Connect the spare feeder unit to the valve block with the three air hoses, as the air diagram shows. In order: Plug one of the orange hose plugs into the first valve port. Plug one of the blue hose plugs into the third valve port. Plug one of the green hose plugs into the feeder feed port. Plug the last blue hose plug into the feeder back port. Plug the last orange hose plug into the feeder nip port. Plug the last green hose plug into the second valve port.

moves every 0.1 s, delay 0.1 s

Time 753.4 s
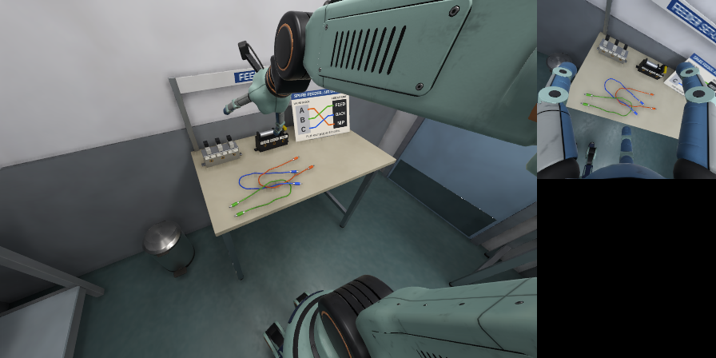C546 R492550366467563571593507537142t500418647i571541647m429541647e545508242

hold
B503497496
B512490486
B523482474
B531475465
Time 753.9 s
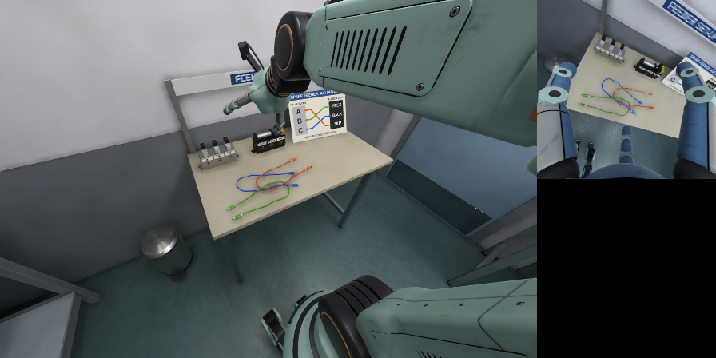C545 R492550366467562571593506537142t500418647i571541647m429541647e545508242

B535472461
B534473463
B528478469
B518485479
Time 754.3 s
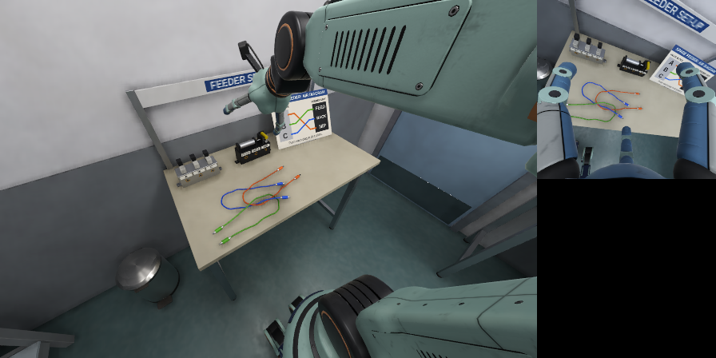C546 R492551366467563570593507537142t500418647i571541647m429541647e546508239

hold
hold
hold
hold
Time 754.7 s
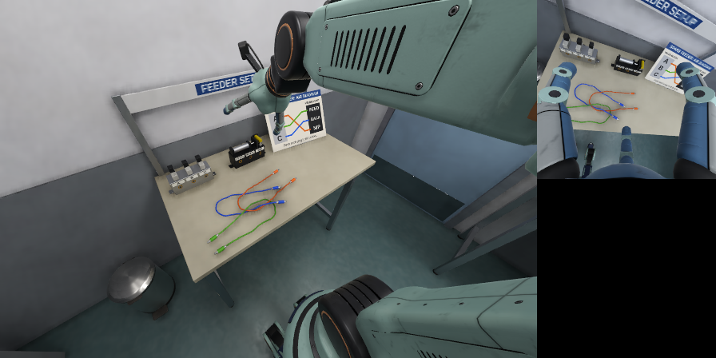C546 R492550366467563571593507537142t500418647i571541647m429541647e545508243

hold
hold
hold
R500501500t500501500i499500500m501500500
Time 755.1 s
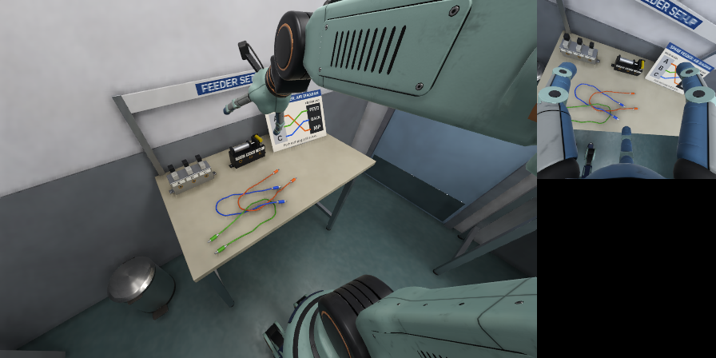C546 R492550366467563571593507537142t500418647i571541647m429541647e545508242

R501508506500501503500t500512500i490494500m510494500
R503517512499502506500
R504525516499504508500t500511500i491495500m509495500
R505530520500506509500t500507499i491495499m509495499
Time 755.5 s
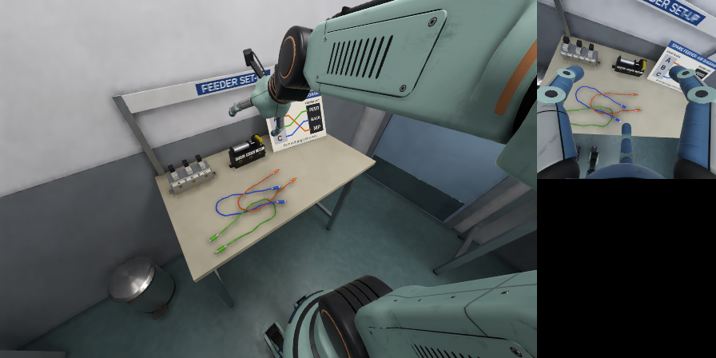C546 R493555370465561571593513535126t500429647i562535647m438535647e543508243

R506534522500507509500t500506500i491495500m509495500
R506537523500509508500t500505500i491495500m509495500
R506540525499512506500t500506500i490494500m510494500
R506542526499513505500t500507500i490494500m510494500
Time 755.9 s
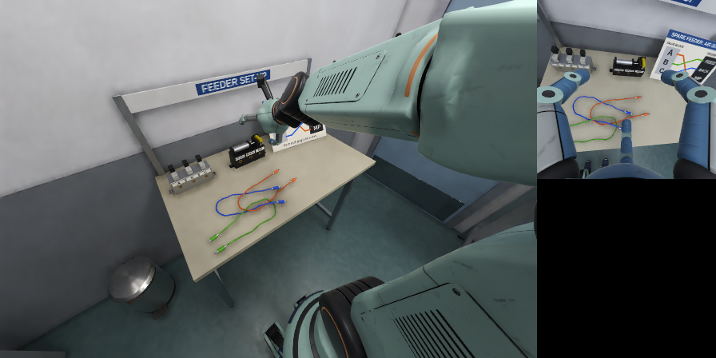C546 R496571380467558575594525523107t500436647i552530647m448530647e539507252

R505544526500513503500t500508500i490494500m510494500
R505544526500514502500t500508500i490494500m510494500
R505544527500515500500t500508500i490494500m510494500
R504543526500515498500t500508500i490494500m510494500
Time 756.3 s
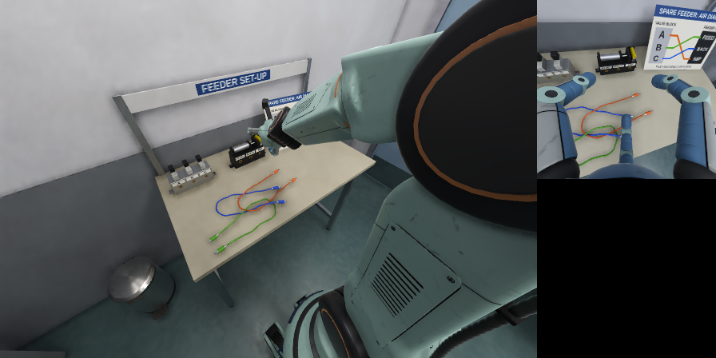C546 R499590392481557580596529502083t500445647i540523647m460523647e534507270

R504541524499515496500t500508500i489494500m511494500
R503538522499514495500t500511500i491495500m509495500
R502536521498514494500t500512500i495497500m505497500
R502534520497514493500t500512500i497498500m503498500
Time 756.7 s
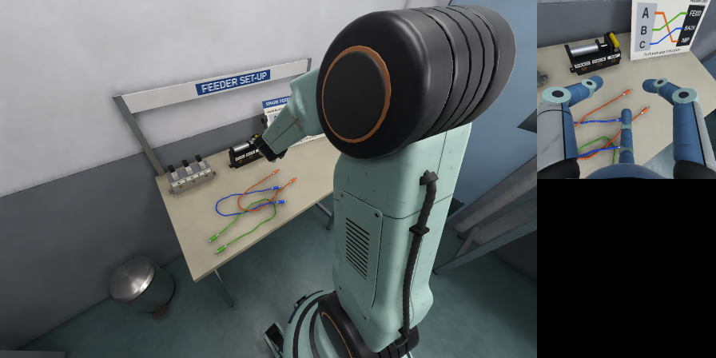C546 R501607402502560580595523481058t500456647i529517647m471517647e526513289

R502534519495515493500t500502499i498499499m502499499
R502533519494515493500t500508498i487493496m513493496
R502533518493516493500t500505500i499500500m501500500
R502532517493516494500t500509498i491495497m509495497
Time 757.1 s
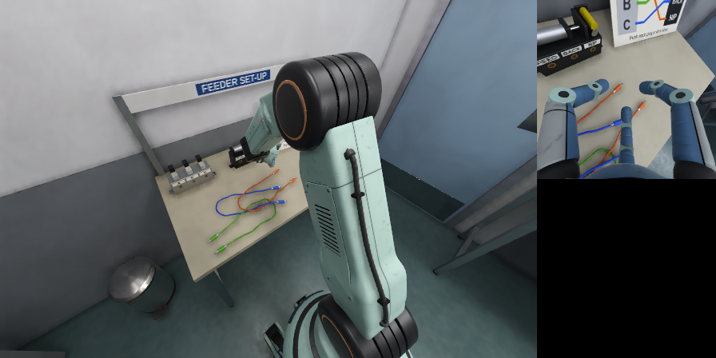C546 R503623411526565572590510458042t500466646i523513645m477513645e516523306

R502532517492515496500t500501501i506503502m494503502
R502531516491515498500t500500501
R503531515490515500500
R503531515489515501500
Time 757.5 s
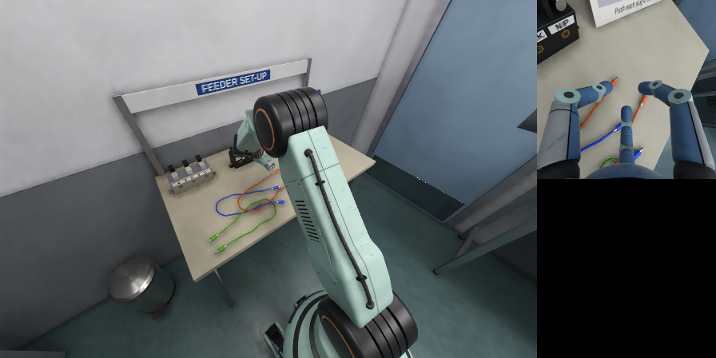C546 R505637418545571554578499437043t500469646i525514646m475514646e508537321

R503530513489513503500
R503529511489512505500
R502524507490509505500
R501517504492506504500
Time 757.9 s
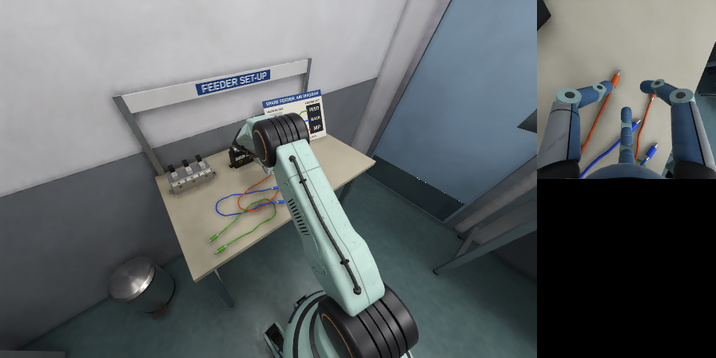C546 R506650422549581531564490424046t500469647i527515647m473515647e506554333

R500509502496503503500
hold
hold
hold
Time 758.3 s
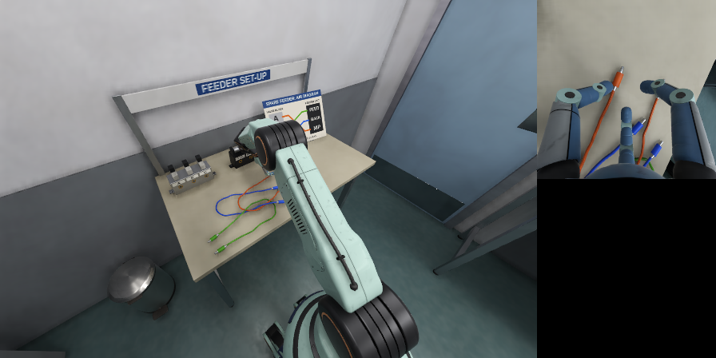C546 R506654423547585525562488422046t500469647i527515647m473515647e506560337

R500500500
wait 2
R503510505500501500500t500506500i495497500m505497500
R505520510500502500500
R505522510t500503500i498499500m502499500
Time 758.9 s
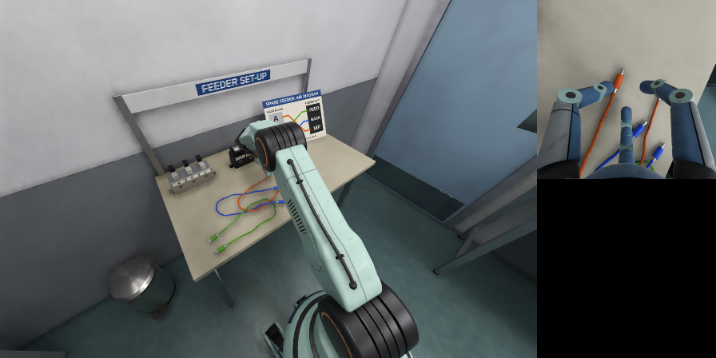C546 R507657424548585524561488422042t500472647i525514647m475514647e506562338

R503518507500501500500t500507497i491495496m509495496
R501513503t500501500i499499500m501499500
R500509501
R500507500501500500500
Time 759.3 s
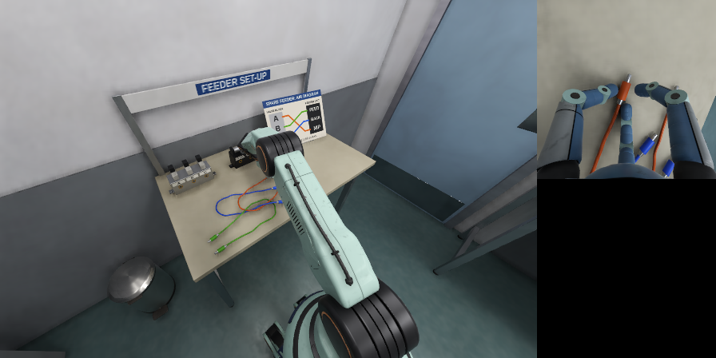C546 R508664427548585523560488421029t500477646i520511645m481511645e507570341

R500507499
R501506500m495501502
Rm492502503
Rt500499500m491502504
Rm489502504
Rt500505500i495498500m496498503
R501506500t500505500m498498503
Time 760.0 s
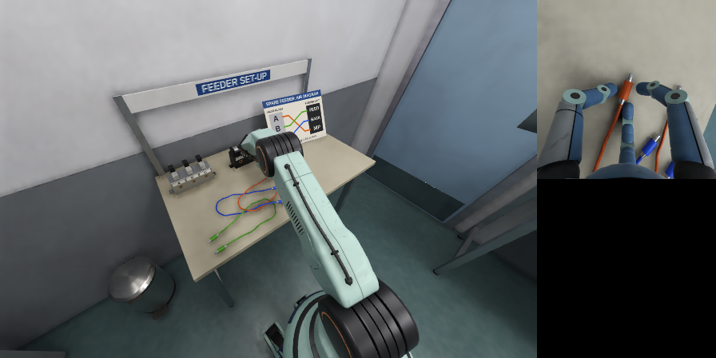C546 R508664427548585524560489421030t500475647i522512647m484512644e506570342

R501507500t500505500m499498502
Rt500505500i495497500m499497502
Ri495497500m499497502
R501506499t500504501m499497502
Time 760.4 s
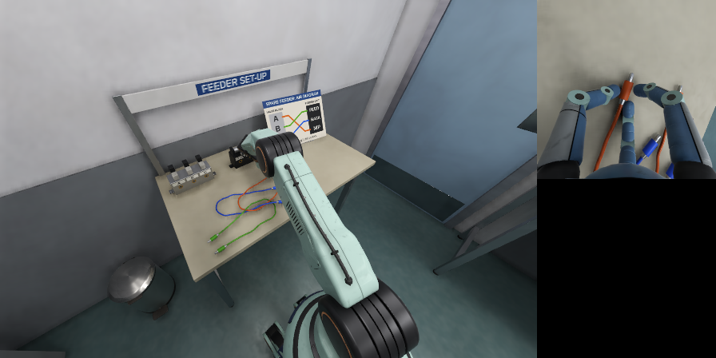C546 R507665427548584524560489421020t500481646i517510647m488511645e506570342

Rt500499501i495497500m497498502
R501507499i495497499m495499501
Rt500498500i495497500
Rt500507497i492495495m504494497
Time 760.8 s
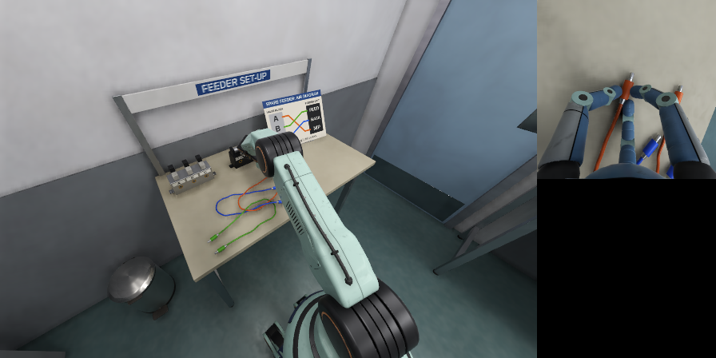C546 R507665427548584525560489421014t500484646i512507647m489510645e506570342

Rt500518491i479487485m518486488
R500508499t500528483i469480471m529480476
Rt500529481i468479468m531479472
R501507498i472478470m529480473
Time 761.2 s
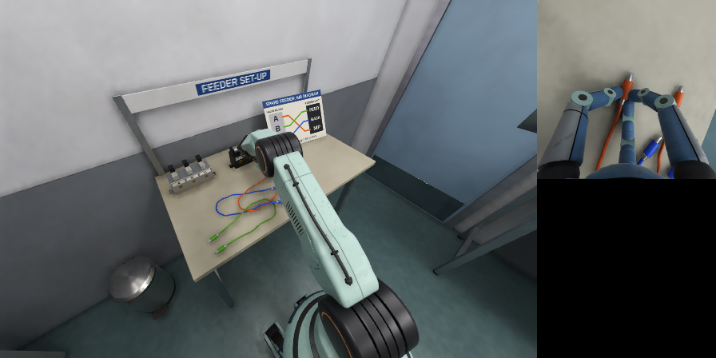C546 R507665427548584525560489421008t500486645i505508645m492508644e506570342

hold
Ri473478471
hold
R501506498
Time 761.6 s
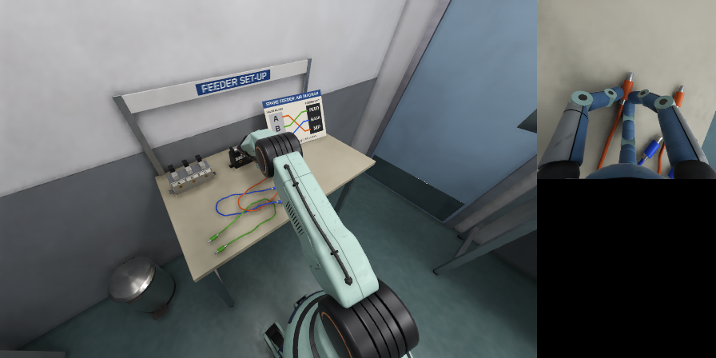C546 R507665427548584525560489421007t500486644i504509644m493508643e506570342

R501503498
R501500498
R501495499
R500488499
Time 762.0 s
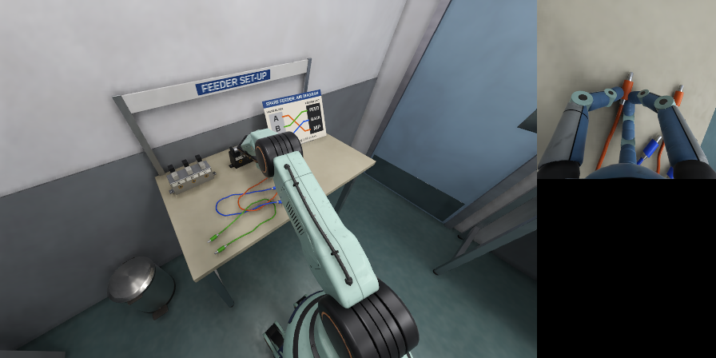C546 R507665426548584524560489421007t500486644i504509644m493508643e506570341

R495481497500497500500t500523487i478481479m523482481
R489478493499493500500t500520490i481483483m519484485
R477478486498489500500
R466479481498485500500
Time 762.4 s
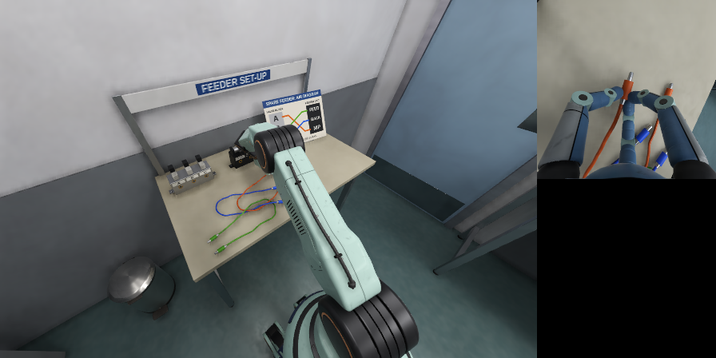C546 R504657424546585527565488425007t500486645i504509644m493508644e506564338

R459483477498483500500
R459488477497483500500t500523487i480482481m522484483
R459492477497483500500
R458494477498483500500
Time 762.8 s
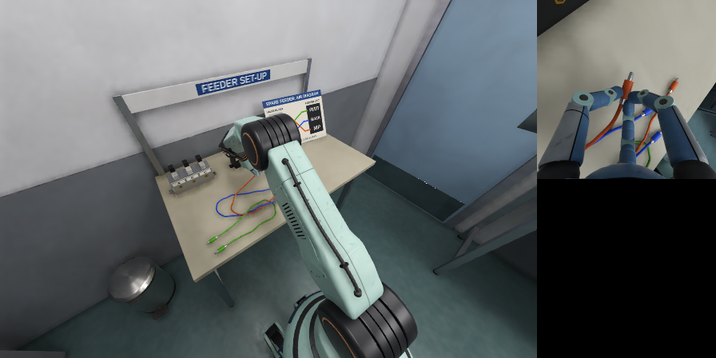C546 R486650415538585535582486445007t500486646i504509644m493508644e501553330

R457495477498483500500t500521488i481483483m520484484
R457497477498483500500t500523487i479482481m522483482
R456498477498482501500t500522487i480482481m521484483
R456499478498482501500i479482481m522483482
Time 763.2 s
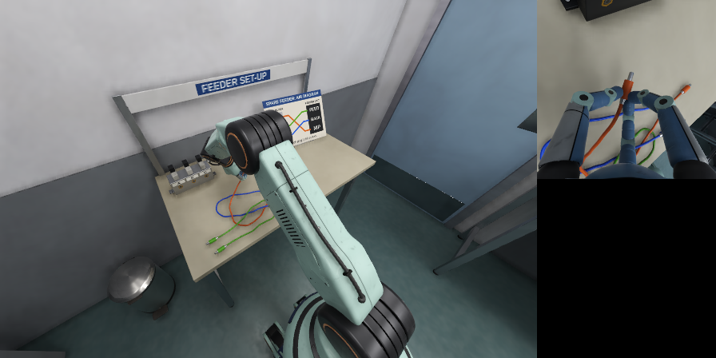C546 R467648405528586542594484469007t500486646i504509644m493508644e495548322

R456501478499483501500t500525485i476480477m525482479
R456501478500483501500t500523487i479482481m522483482
R455502478500482501500t500521488i481483482m520484484
R455503479500483501500
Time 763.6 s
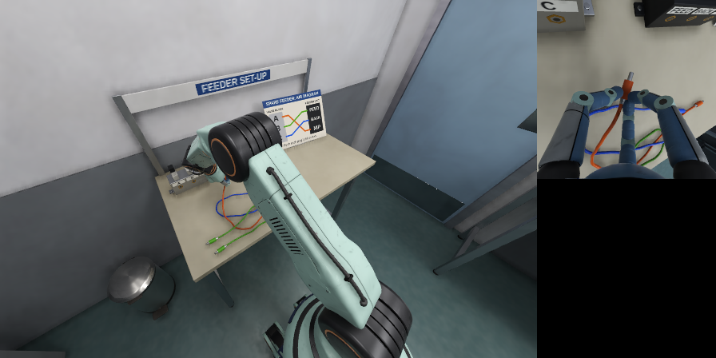C546 R447648395516587548599485495007t500486646i504509644m493508644e489546316

R455504480500483501500
R456505481500483501500
R455506482501484502500
R455508484502485502500t500524485i478481478m523483480
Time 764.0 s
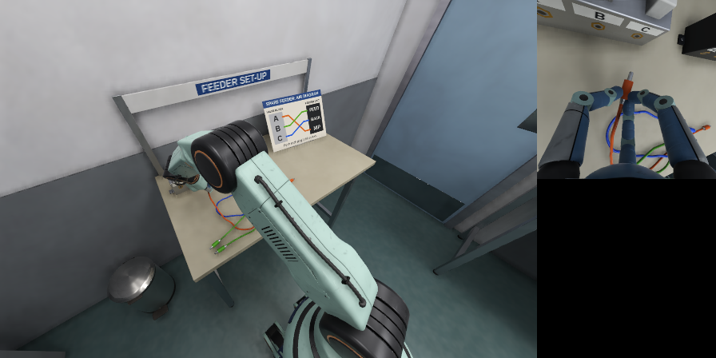C546 R426650387502586550597486520007t500486646i504508644m493508644e483548311

R454510486502484502500t500527483i475479474m526481476
R455512490502485503500t500524485i478481478m523483480
R465513497502489503500t500527484i475479475m526481477
R476512503502493502500t500529481i472478471m528479473
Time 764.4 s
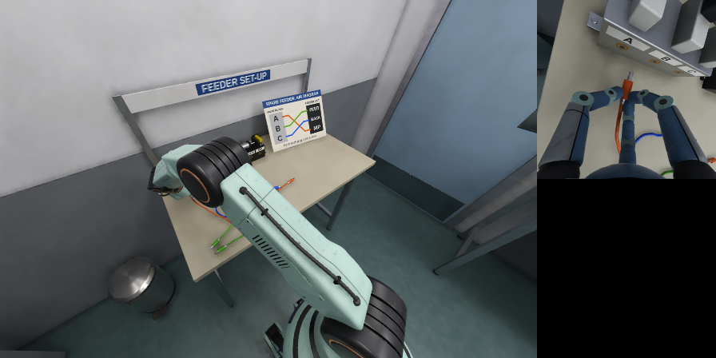C546 R406655382488584552590488541007t500486646i504508644m493508644e476554309

R488507504
Rt500524486i477481478m523482480
R500500501t500521488i481483482m520484484
R500500500501500501500
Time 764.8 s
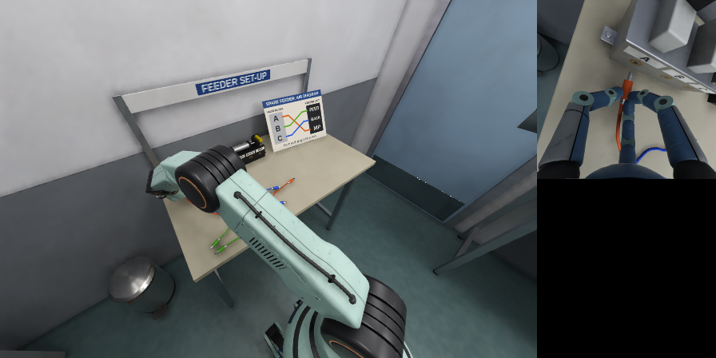C546 R402657383485584553589488544007t500486646i504509644m493508644e473560310

hold
hold
R499499504498499499500
R497498507496498498500
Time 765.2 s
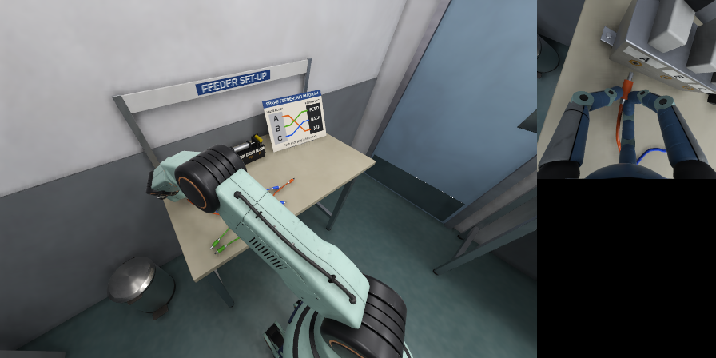C546 R401657383484583553589488545007t500486646i504509644m493508644e473559310

R496499507497499498500
R496499505
R497499504
R498500504
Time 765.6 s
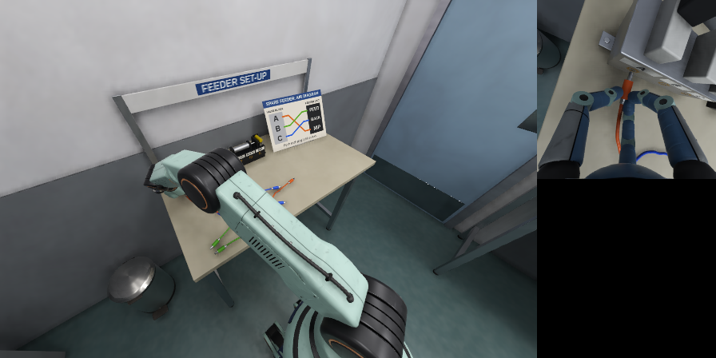C546 R400657386485585550588488546007t500486646i504509644m493508644e473562311

R498501504
R497500503
R498500503t500522487i479482480m522483482
Rt500525485i476480477m525481478
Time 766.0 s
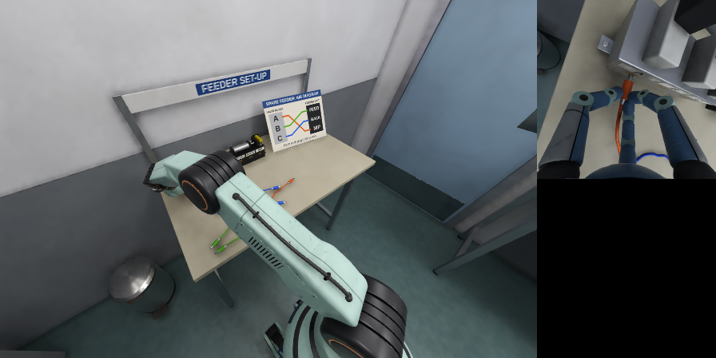C546 R399657387485585550588488546007t500486646i504509644m493508644e472564312

Rt500528482i474478473m528480474
Rt500529481i472478471m529479473
hold
R497500504
R496500506
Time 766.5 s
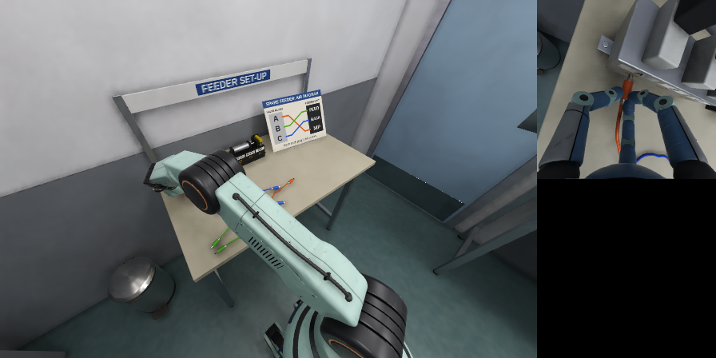C546 R399657387485585550588488546007t500486645i504509644m493508644e472564312

R495500508t500524485i477480477m525482479
R495501508t500522487i479481480m522483481
R494500509t500523486i479481479m523482480
R493500510t500521488i481482482m521483483
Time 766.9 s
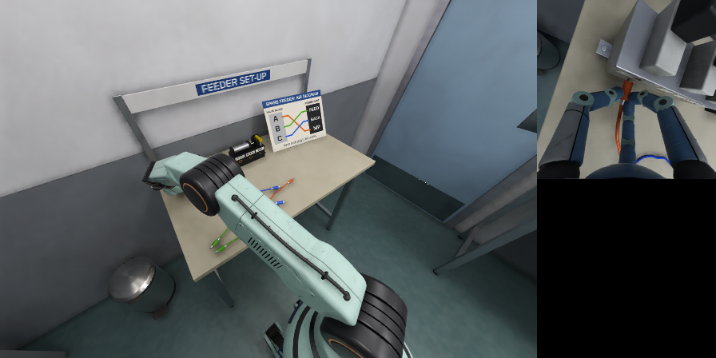C546 R397656389486586550588488546007t500487645i503509644m492509644e471567313

R494501509t500517491i486484487m517486487
R497502507t500515492i488486489m516487489
Rt500516492i487485488m517487488
R497503506t500517491i487484487m518486487
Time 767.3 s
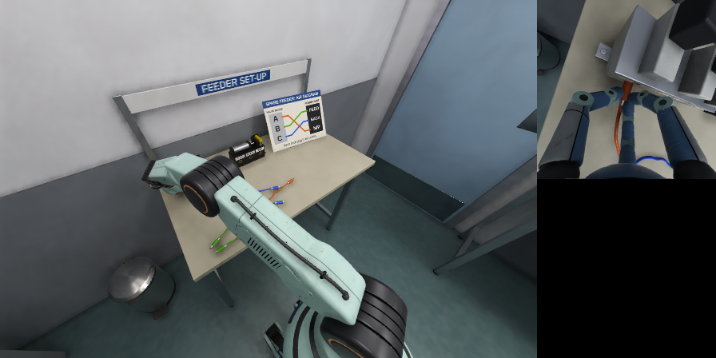C546 R397656390486586550588488546008t500486645i502509644m491509644e470569314

R499503504t500518490i486484486m519486486
R501502501t500519490i485483486m520485486
R502501499t500520489i484483484m521485485
R503501499i482483483m521484484
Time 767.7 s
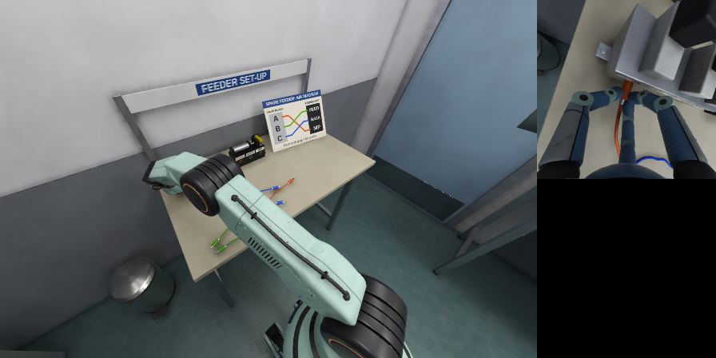C546 R397656389485585550588488546007t500486646i503509644m492508644e471567313

R502501499t500522488i481483482m521484483
Rt500523487i479482481m522484482
Rt500524486i479482480m522483481
Ri478481478m523483480
Ri477483478
Rt500515491i486488487m514488488
R501501500t500498498i506499498m496499499
R501501499t500485500i520508502m482507502
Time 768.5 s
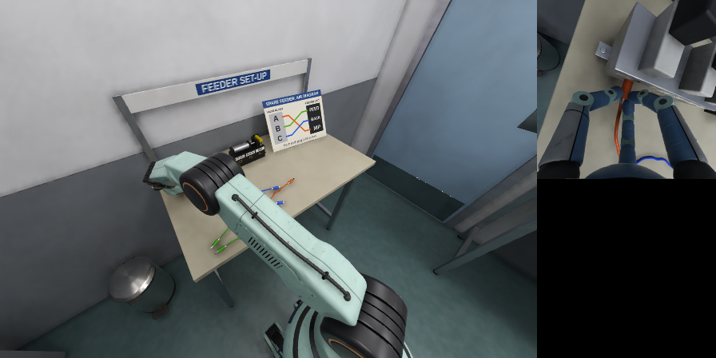C546 R398656389485585550588488546007t500485646i504508644m493508644e472566313

R502500498t500483501i522509503m479508503
R503498496t500484501i518507503m478509503
R504496494t500494501m490504502
R505491492i507501501m498501501
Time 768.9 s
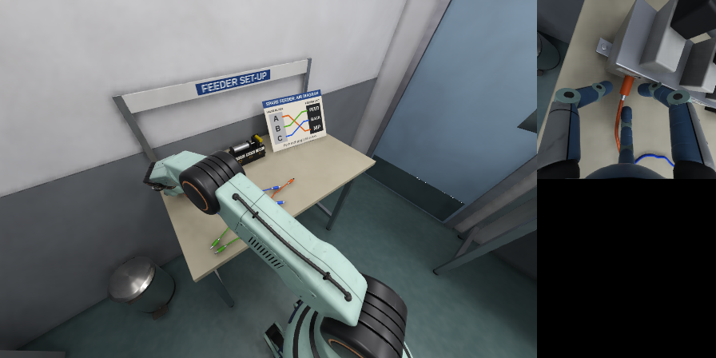C546 R399656388485585550588488546045t500468646i523515646m473516646e472565312

R508486490t500502500i503501500
R513484489498504500500i501500500
R518484490497509500500t500501500
R525486493496513500500
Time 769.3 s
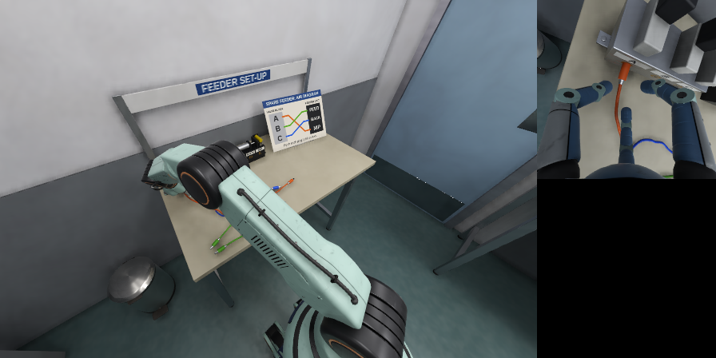C546 R403650383487586550590489543047t500469646i527515646m473515647e475557310

R533487497496517500500
R536490500496518500500
R536492502496518500500
R535495504497518499500
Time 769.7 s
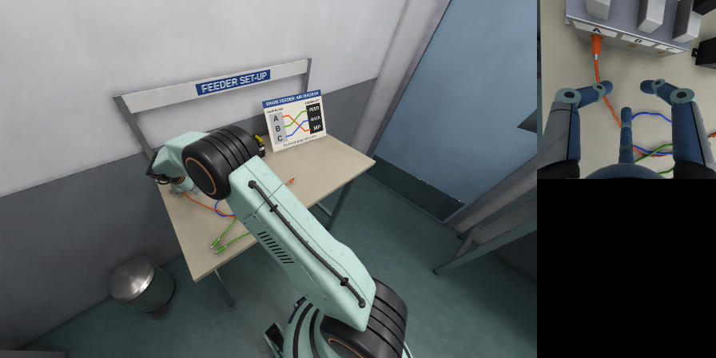C546 R418645382498589546598492520046t500469647i527515646m473515647e480549309

R535496505497518499500
R534497505498518499500
R534497505498518499500
R534498506498518499500
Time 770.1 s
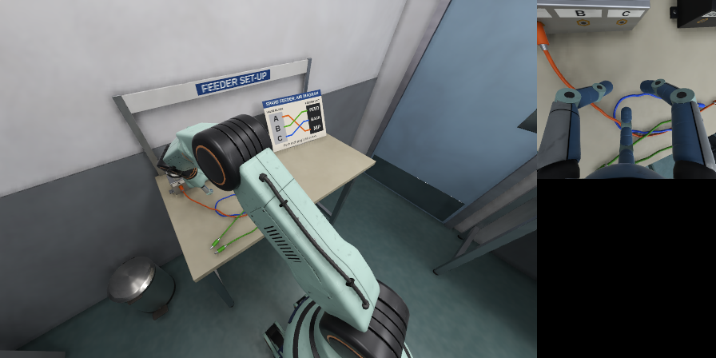C546 R434644384511590542599492493046t500469647i527515646m473515647e485545310

R533499506499519499500
R533500507499519499500
R533500507499518499500
R532500507500518498500
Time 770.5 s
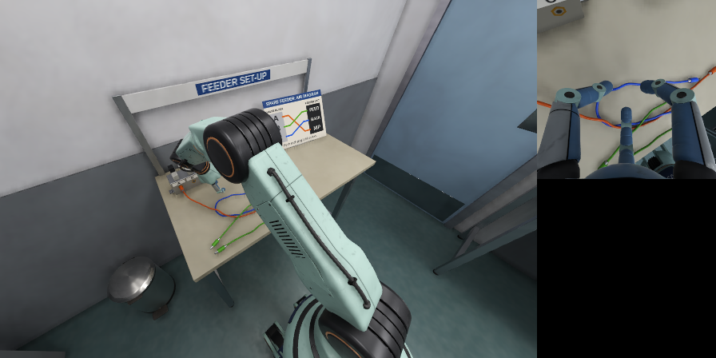C546 R449643386522591535594491466046t500469647i527515646m473515647e489543312

R532501507500518498500
R531502507500518499500
R532502507501518499500
R531503508501518498500
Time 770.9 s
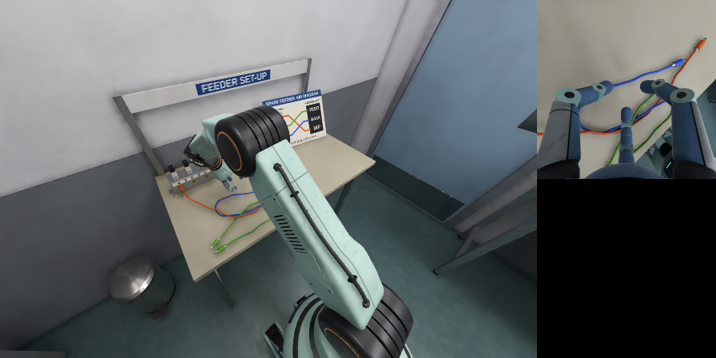C546 R463644389532591527581489442046t500469647i527515646m473515647e493543316

R531503508500518498500
R530504508501518498500
R530504507501518498500
R530505507501518498500
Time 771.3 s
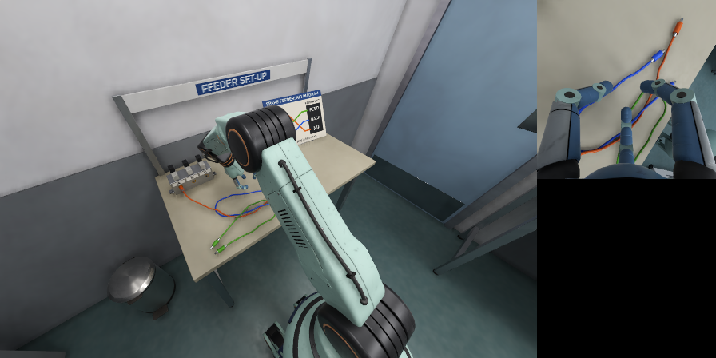C546 R477645392540590518562488422046t500469647i527515646m473515647e496545320

R531506508502518497500
R530507508502518497500
R528509508501517497500
R528512508501517497500
